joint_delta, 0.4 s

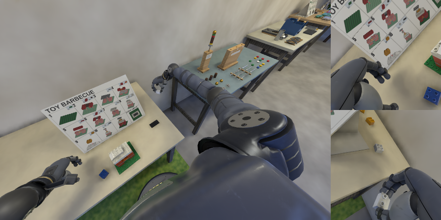R joints 43 44 -37 63 76 -57 -35, 642 -369 81, 0 1 -100, 84 54 0, 26, tips 15 26 124, 24 66 125, 6 66 125, -10 43 56, -22 42 51. L joints 22 66 -49 137 28 -67 54, 401 220 120, -1 0 -100, -97 22 1, 50, tips 15 -14 124, 24 -79 125, 6 -79 125, -10 -41 66, -21 -39 59. Torso joints 700. Base. Head -37 53. Camera 114 -42 663, 48 -36 -80, -60 -80 0

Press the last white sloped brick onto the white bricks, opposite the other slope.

R501498499497499500499485t503527490i498484495m499485494r500500500l501499500 L500500500497501502499501t500500500r500500500l500500500 B467500496 E501500
